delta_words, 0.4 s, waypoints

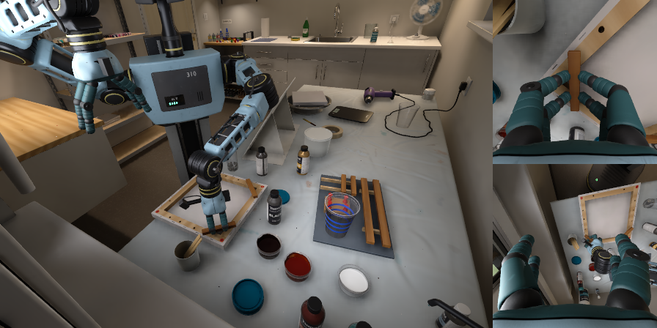R -306 195 500, 0 100 0, 63 0 78, 112, tips 19 -66 131, 19 66 131, -19 66 131, -19 -66 131. L -118 560 480, 3 100 -5, -25 6 97, 8, tips 19 11 129, 19 -13 131, -19 -13 130, -19 12 130. Base. Camera 602, -3 57 82, 100 6 0

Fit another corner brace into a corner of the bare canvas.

R right 0 tipaway 0 L down 5 away 1 tipaway 0 open 9t500506500i500494500m500495500r500505500 B500500500
